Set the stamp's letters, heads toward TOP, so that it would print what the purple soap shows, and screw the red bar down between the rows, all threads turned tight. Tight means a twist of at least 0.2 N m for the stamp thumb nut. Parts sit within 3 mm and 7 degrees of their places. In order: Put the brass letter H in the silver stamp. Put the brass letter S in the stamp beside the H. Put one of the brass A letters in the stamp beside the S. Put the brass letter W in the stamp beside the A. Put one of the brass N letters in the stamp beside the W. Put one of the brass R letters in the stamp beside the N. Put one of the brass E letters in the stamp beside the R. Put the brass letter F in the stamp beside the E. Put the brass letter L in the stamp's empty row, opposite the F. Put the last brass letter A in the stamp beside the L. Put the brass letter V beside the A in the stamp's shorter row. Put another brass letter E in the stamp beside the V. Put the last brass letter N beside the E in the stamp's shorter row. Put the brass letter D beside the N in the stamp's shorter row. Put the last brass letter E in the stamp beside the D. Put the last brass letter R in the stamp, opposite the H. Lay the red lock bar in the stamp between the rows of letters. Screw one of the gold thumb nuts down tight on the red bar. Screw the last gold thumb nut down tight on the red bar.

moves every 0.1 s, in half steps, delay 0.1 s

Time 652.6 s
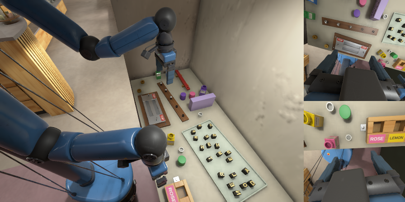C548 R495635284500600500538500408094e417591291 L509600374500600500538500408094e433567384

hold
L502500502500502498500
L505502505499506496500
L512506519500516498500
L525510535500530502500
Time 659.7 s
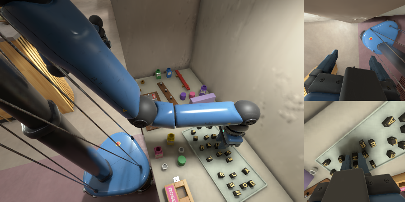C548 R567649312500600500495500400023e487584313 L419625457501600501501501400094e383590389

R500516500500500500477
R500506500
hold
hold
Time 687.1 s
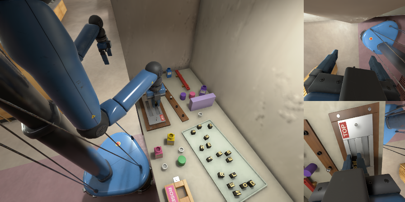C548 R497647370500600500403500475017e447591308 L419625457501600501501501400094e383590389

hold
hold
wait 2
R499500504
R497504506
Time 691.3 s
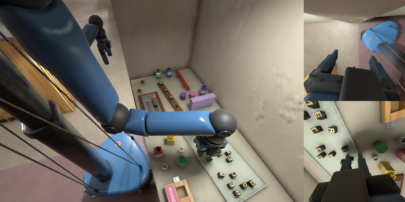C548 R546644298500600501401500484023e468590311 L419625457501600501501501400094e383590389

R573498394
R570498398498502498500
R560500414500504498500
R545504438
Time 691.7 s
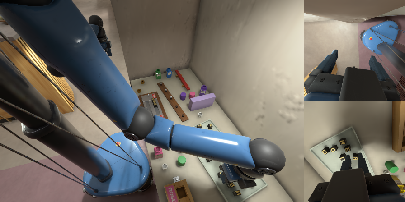C548 R562644275500600500401500487023e486583301 L419625457501600501501501400094e383590389

R527510462498502500500
R512514484
R503512496
R500506500500500498500
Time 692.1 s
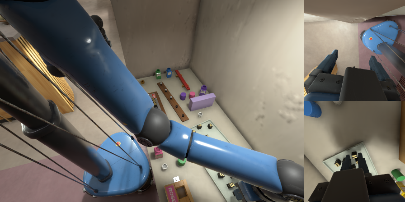C548 R568646266499600500401499489023e495578296 L419625457501600501501501400094e383590389

hold
hold
hold
R500506500
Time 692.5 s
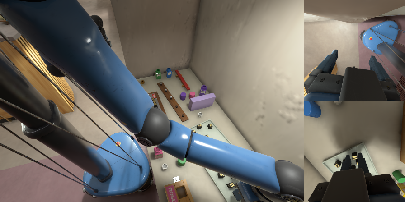C548 R568647266500600500401500489023e495578296 L419625457501600501501501400094e383590389

R500512500
R500518500
R500520500
R500518500
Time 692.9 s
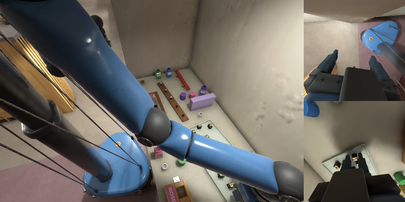C548 R569649265500600500401500489023e495578295 L419625457501600501501501400094e383590389

R502514498500500500477
R500508500
R500502500
hold
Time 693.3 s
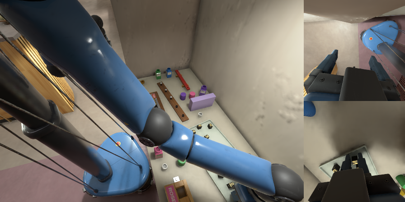C548 R569653265500600500401500489023e496577295 L419625457501600501501501400094e383590389

hold
hold
R500498500
R500492500
R500482500
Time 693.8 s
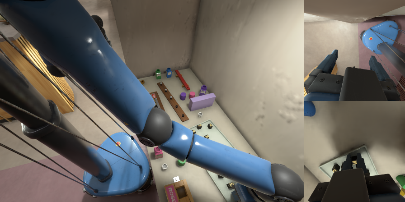C548 R569653265500600500401500489017e496577295 L419625457501600501501501400094e383590389

R500462500
R498448500
R493454507
R488468516500498500500
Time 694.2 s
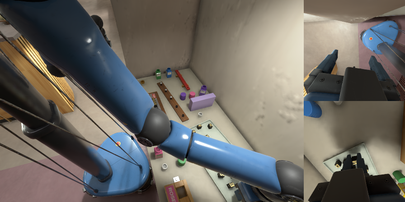C548 R569645265500600500401500489017e495578296 L419625457501600501501501400094e383590389

R475482537
R457494562500498500500
R440500586500496500500
R430500600500496500500
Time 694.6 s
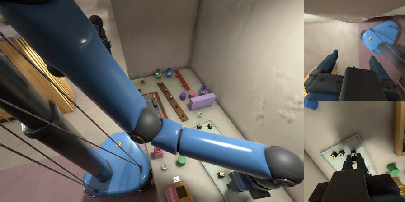C548 R563641273500600500401500487017e487583301 L419625457501600501501501400094e383590389

R426500604500496502500
R426500604502496502500
R427500606502496500500
R427502606
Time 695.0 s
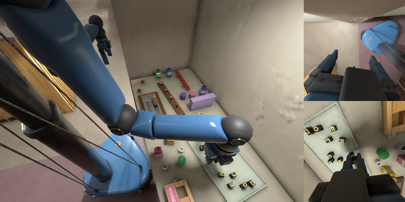C548 R547641296500600500401500484017e469590310 L419625457501600501501501400094e383590389

R425502606500496502500
R426500604
R427500606502496500500
R427500606502496500500
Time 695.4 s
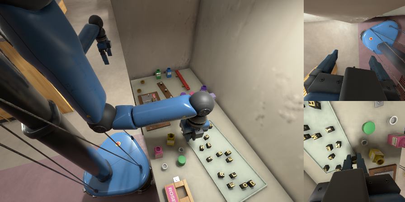C548 R531641319500600499402500481017e452591314 L419625457501600501501501400094e383590389

R427502606502496502500
R427502606502496502500
R427500606
R429502606502496500500
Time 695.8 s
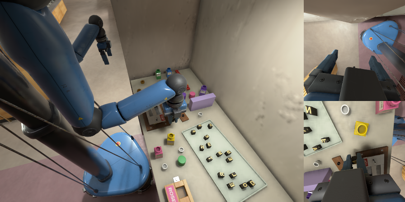C548 R515641342500600499402500478017e443591309 L419625457501600501501501400094e383590389

R435502595
R446506579502496502500
R465518555
R482530533
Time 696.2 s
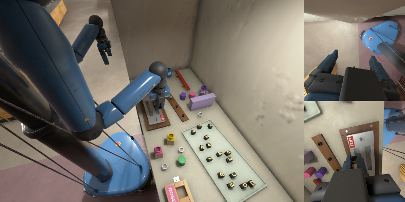C548 R501641363501600499403500476017e444591306 L419625457501600501501501400094e383590389

R492530515
R499524504
R500512500
hold
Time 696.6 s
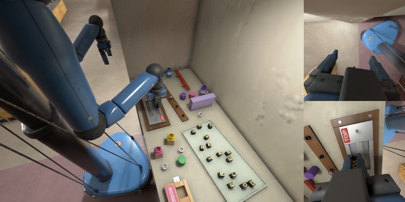C548 R498647367500600500403500475017e445591307 L419625457501600501501501400094e383590389

hold
R501500504
R499504508
R499506506
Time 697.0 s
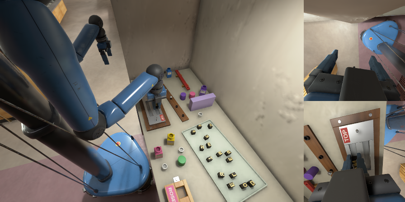C548 R498648367500600500403500475017e446591307 L419625457501600501501501400094e383590389

R498508502
R500508502
R500508500
R500508500
